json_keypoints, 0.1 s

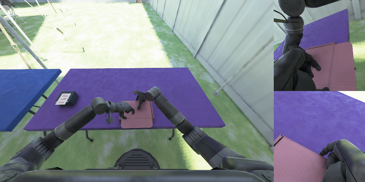R 471 -5 840, -22 34 -91, 97 12 -19, 55, tips 15 -1 124, 15 93 125, 6 43 74, -10 41 66, -21 39 60. L 351 53 881, -6 -24 -97, -50 84 -18, 26, tips 15 -18 124, 15 -75 125, 7 -43 74, -10 -40 66, -22 -39 60. Base. Head 0 49. Camera 71 1 1453, 66 0 -75, 0 -100 0
{"right": {"points": [498.0, -46.0, 949.5, 434.8, -10.0, 847.0, 507.4, -0.9, 832.6], "thumb": [15.3, -1.3, 124.0], "index": [15.1, 93.1, 125.4], "middle": [6.4, 43.4, 74.1], "ring": [-9.5, 40.8, 66.2], "little": [-21.2, 39.3, 59.9]}, "left": {"points": [358.4, 81.6, 996.7, 339.3, 71.8, 876.4, 362.4, 33.2, 884.6], "thumb": [14.9, -18.5, 124.3], "index": [15.2, -75.3, 125.3], "middle": [6.6, -43.1, 73.9], "ring": [-10.1, -39.8, 66.0], "little": [-21.6, -39.4, 59.9]}, "base": [0.0, 0.0, 0.000], "head": [0.001, 0.849]}

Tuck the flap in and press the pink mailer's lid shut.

{"right": {"points": [496.7, -45.5, 947.0, 441.4, -8.7, 842.7, 499.7, -1.3, 831.5], "thumb": [14.3, 2.7, 124.0], "index": [15.0, 92.9, 125.4], "middle": [6.4, 43.4, 74.2], "little": [-21.0, 39.4, 60.0]}, "left": {"points": [309.4, 48.1, 997.0, 291.6, 38.0, 876.6, 315.3, -0.3, 885.0], "thumb": [15.6, -18.5, 124.3], "index": [15.3, -75.2, 125.3], "middle": [6.6, -43.1, 74.0], "ring": [-10.2, -39.9, 65.5], "little": [-21.3, -39.4, 60.0]}}
